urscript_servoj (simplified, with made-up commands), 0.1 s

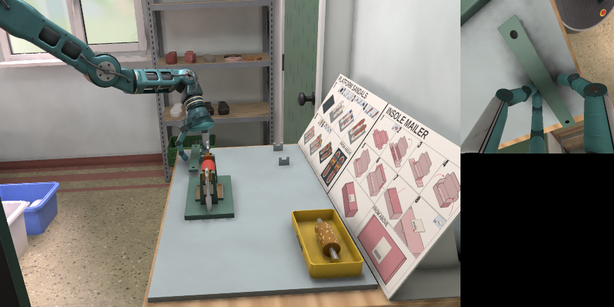R joints -33 42 40 -40 -85 -85, 545 217 935, 0 -1 -100, -53 85 -1, 29, tips 0 -10 153, 41 24 153, -9 5 153. Torso joints 828. Base. Camera 656 -984 1413, -1 93 -37, 100 0 -4
servoj([-0.5772, 0.7396, 0.7007, -0.7066, -1.4850, -1.4780])
rq_move(206)
set_thumb([0.000, -0.010, 0.153])
set_index([0.041, 0.024, 0.153])
set_middle([-0.009, 0.005, 0.153])
set_torso([0.828])
set_base([0.000, 0.000, 0.0000])

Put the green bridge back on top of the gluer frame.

servoj([-0.5772, 0.7244, 0.7316, -0.7057, -1.4970, -1.4879])
rq_move(241)
set_thumb([0.000, -0.004, 0.153])
set_index([0.037, 0.021, 0.153])
set_middle([-0.004, 0.002, 0.153])
